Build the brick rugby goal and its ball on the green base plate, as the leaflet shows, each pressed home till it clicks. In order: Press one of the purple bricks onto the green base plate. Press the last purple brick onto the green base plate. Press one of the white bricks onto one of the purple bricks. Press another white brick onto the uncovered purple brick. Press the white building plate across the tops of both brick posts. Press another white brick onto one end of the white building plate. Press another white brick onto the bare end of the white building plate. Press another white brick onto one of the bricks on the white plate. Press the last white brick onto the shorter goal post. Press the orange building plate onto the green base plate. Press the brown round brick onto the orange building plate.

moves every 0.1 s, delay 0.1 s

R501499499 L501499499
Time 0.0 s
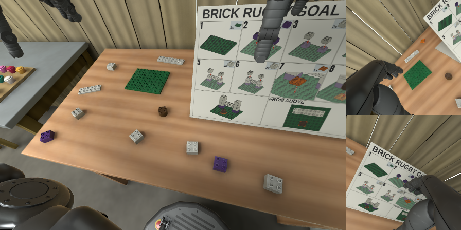C555 R527528304500600500547500588096t515488623i521606624m504606625r487607622l472604602e583494242 L442524318500600500453500412096t515512623i521394624m504394625r487393622l472396602e372524277

R501500499 L501500499
R501501499e500497500 Le498500501
Re500493499 Le497499502
Re500488498 L500499499e495497502
Re500487498 Le495497503
Re500485497 Le495496503
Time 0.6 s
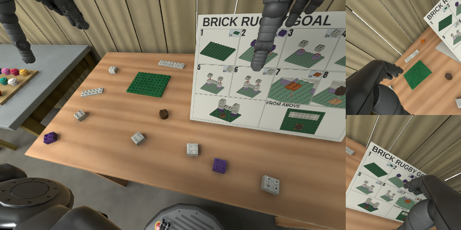C553 R529534307500600500547500588096t515488623i521606624m504606625r487607622l472604602e585495244 L444530322500600500453500412096t515512623i521394624m504394625r487393622l472396602e372528281

Re500485498 L501500499e496498504
Re499485498 Le497499505
R500499499e499486498 L501499498e498500505
Re499488498 Le499501505
R500498498e499491499 L501498499e500502504
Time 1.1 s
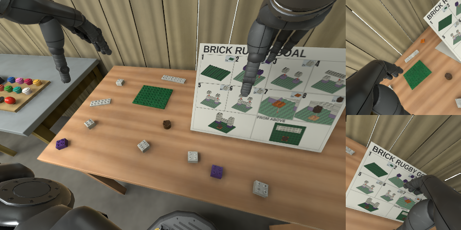C551 R533546313500600500547500588096t515488623i521606624m504606625r487607622l472604602e589501249 L448542328500600500453500412096t515512623i521394624m504394625r487393622l472396602e374539290

R501498498e499495499 L501498499e499502504
R501498499
hold
hold
hold
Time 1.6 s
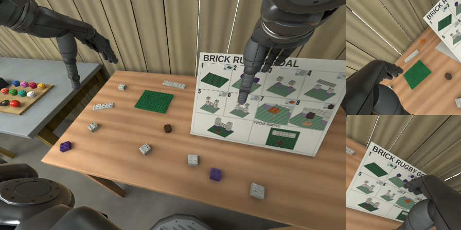C550 R534549315500600500548500588096t515488623i521606624m504606625r487607622l472604602e590503250 L449546331500600500452500412096t515512623i521394624m504394625r487393622l472396602e375543293

hold
R500500498500500501500
R498502497499501503500
R494506495498501506500e500500500
R489509492496502509500e500499499
R485512489495504513500e500500500
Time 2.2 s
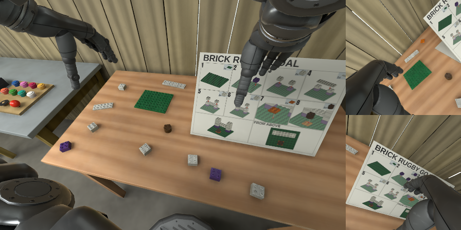C550 R531552314492600497549506587096t515488623i521606624m504606625r487607622l472604602e590503250 L449546331500600500452500412096t515512623i521394624m504394625r487393622l472396602e375543293

R480515486493506517500e501501500
R477517483490508520500e502502500
R473517480488511523500e502502500
R470516477485514525500e503502500
R467514475483517528500e503503500
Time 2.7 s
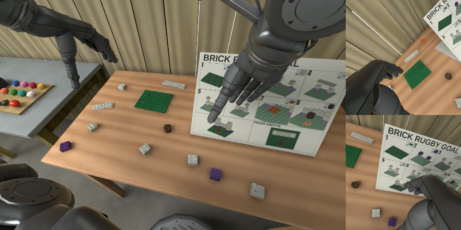C550 R519559306461591486554535577096t515488623i521606624m504606625r487607622l472604602e591504250 L449546331500600500452500412096t515512623i521394624m504394625r487393622l472396602e375543293

R465510474480521530500e504504500
R465506475477525530500e504504500
R465500477473528531500e504503499
R467496480469532531500e505504499
R470492485466536530500e506505499
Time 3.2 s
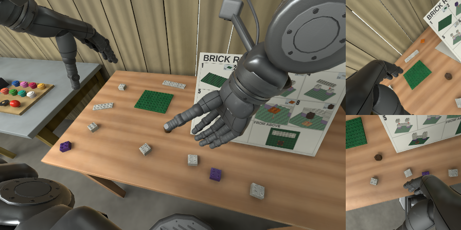C550 R497561294411544488541588522096t515488623i521606624m504606625r487607622l472604602e594506249 L449546331500600500452500412096t515512623i521394624m504394625r487393622l472396602e375543293

R475490492462539529500e506505499
R480490499459541527500e505504499
R486492506456543525500e505504499
R493495512454545524500e506506499
R501500517452546522500e507507499
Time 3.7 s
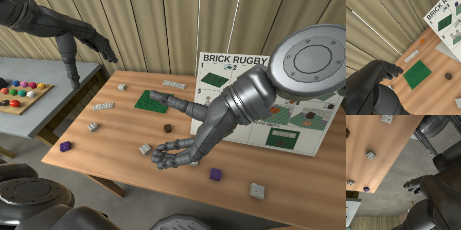C550 R487556296407510536490586450096t515488623i521606624m504606625r487607622l472604602e595507249 L449546331500600500452500412096t515512623i521394624m504394625r487393622l472396602e375543293

R508507519451547521500e507507499
R514514519451546519500e506506499
R520521518450546517500e505503498
R525527515451545516500e505504498
R527531509454543514500
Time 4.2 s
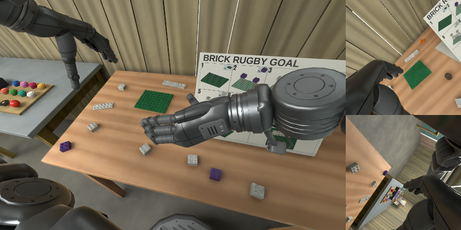C550 R497566308458544579414508449096t515488623i521606624m504606625r487607622l472604602e599510247 L449546331500600500452500412096t515512623i521394624m504394625r487393622l472396602e375543293

R529535503456542512500
R530536498458540511500
R529536493461539509500e505504499
R528534488465536507500e505505499
R526531484468533505500e503503499
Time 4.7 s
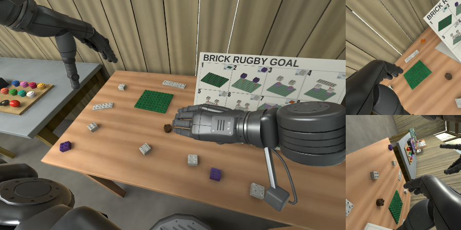C550 R513586305492588547405479524096t515488623i521606624m504606625r487607622l472604602e602513247 L449546331500600500452500412096t515512623i521394624m504394625r487393622l472396602e375543293

R523528482471530504500e502502499
R520524482475526502500
R517520482480522501500
R514515484484518501500
R510511487487514500500
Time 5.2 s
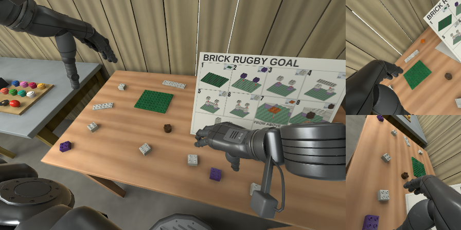C550 R522599295500600509427494568096t515488623i521606624m504606625r487607622l472604602e603514246 L449546331500600500452500412096t515512623i521394624m504394625r487393622l472396602e375543293

R507507491491509500500
R504503494495504500500
hold
hold
hold
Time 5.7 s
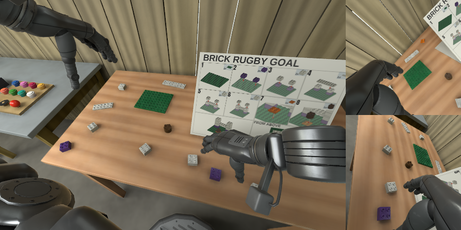C550 R524601292500600500433500574096t515488623i521606624m504606625r487607622l472604602e603513246 L449546331500600500452500412096t515512623i521394624m504394625r487393622l472396602e375543293

hold
hold
hold
R501498499
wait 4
L501500499500501501500
L501501499500502502500
L501504499500504503500
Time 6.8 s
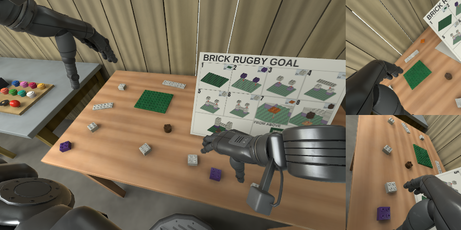C550 R524601292500600500433500574096t515488623i521606624m504606625r487607622l472604602e603513245 L449546331500600500452500412096t515512623i521394624m504394625r487393622l472396602e375543293

L502506498499506504500e498498497
L502509498498508506500e497492493
L501511498498510507500e497490491
L500514498498512507500e498491491
L498516498498513507500e496492488
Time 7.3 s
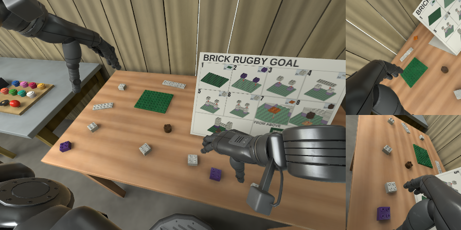C550 R524601292500600500433500574096t515488623i521606624m504606625r487607622l472604602e603513245 L449551330490599498441492420096t515512623i521394624m504394625r487393622l472396602e374539290

L496518498497513507500e496491487
L495520498496514507500e496491487
L493522497496514506500e496489483
L490523496496514504500e495490479
L488524495496513503500e494492477
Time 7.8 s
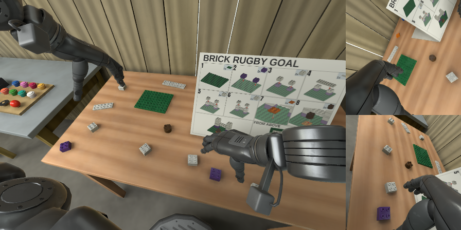C550 R524601292500600500433500574096t515488623i521606624m504606625r487607622l472604602e603513245 L446561330478598496426481435096t515512623i521394624m504394625r487393622l472396602e373535284

L486524495496513501500e495494477
L485525494496512500500
L484525493497511498500
L484525492498509496500
L484525492498508495500
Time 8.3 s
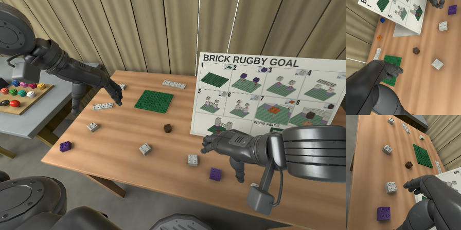C550 R524601292500600500433500574096t515488623i521606624m504606625r487607622l472604602e603513245 L438574327476597494414476454096t515512623i521394624m504394625r487393622l472396602e370532272

L485524491499507494500
L486523491500506493500
L488522491501505493500e497507476
L490521491501504493500e497509479
L492519492502502493500e498509480
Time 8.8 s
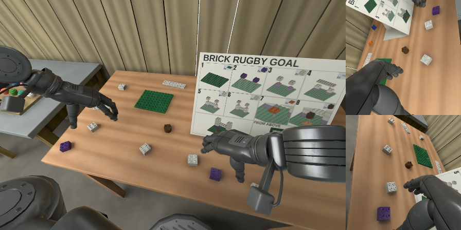C550 R524601292500600500433500574096t515488623i521606624m504606625r487607622l472604602e603513245 L431588323488599496407487466096t515512623i521394624m504394625r487393622l472396602e367534257

L493516493502501494500
L494514493502501495500
L496511494502501495500
L498508496501500496500
L499506497501500497500
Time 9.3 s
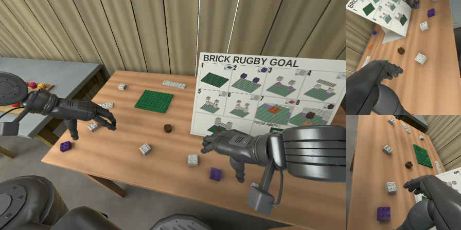C550 R524601292500600500433500574096t515488623i521606624m504606625r487607622l472604602e603513246 L428595320497600499405497468096t515512623i521394624m504394625r487393622l472396602e367536250

L499503498
hold
hold
L501499500
hold
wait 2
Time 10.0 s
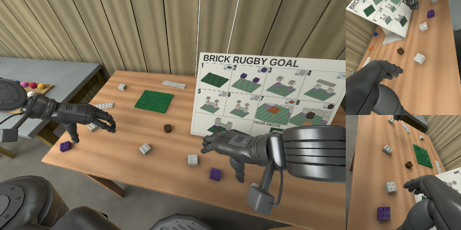C550 R524601292500600500433500574096t515488623i521606624m504606625r487607622l472604602e603513246 L427597319500600500405500468096t515512623i521394624m504394625r487393622l472396602e367537248

hold
L502498499
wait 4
Ri501500500r500492501l500499501
Ri502500500m501500500r500462496l502480507
Rm502500500r502437471l505448499
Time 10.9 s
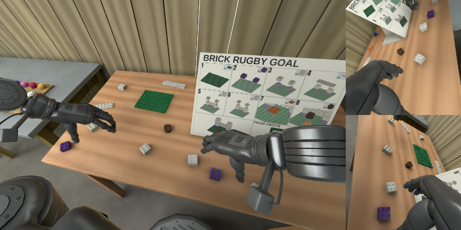C550 R524601292500600500433500574096t515488623i522606624m504606625r487602622l472603603e603513246 L427597319500600500405500468096t515512623i521394624m504394625r487393622l472396602e367537248

Ri502500500m502500500r502445450l507437472
Rr502471450l505457453
Rr501494474l502484460
Rl500499483
Rr501500498l501500497
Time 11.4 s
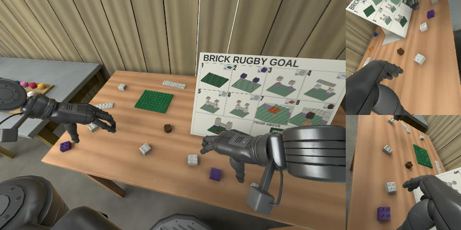C550 R524601292500600500433500574096t515488623i524605624m506606625r490540570l478538563e603513246 L427597319500600500405500468096t515512623i521394624m504394625r487393622l472396602e367537248

R500500500t500505501i500491501m500494500r500500496l501501496
R500501500t500511501i500486501m500489500
R501503499500499500500t500511501i500486501m500488500
R501503499500498500500t500513500i500489500m500488500
R501503499500496500500t500512500i500489500m500488500
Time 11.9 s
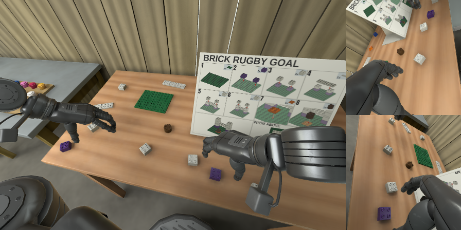C550 R524602292500600500432500574077t515500624i524590626m506594625r490540566l479539559e603514246 L427597319500600500405500468096t515512623i521394624m504394625r487393622l472396602e367537248

R501504499500494500500t500513500i500489500m500488500
R501504500500492500500t500506500i500496500m500489500
R500504500501490500500t500505500i500496500m500495500
R501505500501489500500t500504500m500496500e502504502
R501505499500488500500e503509503
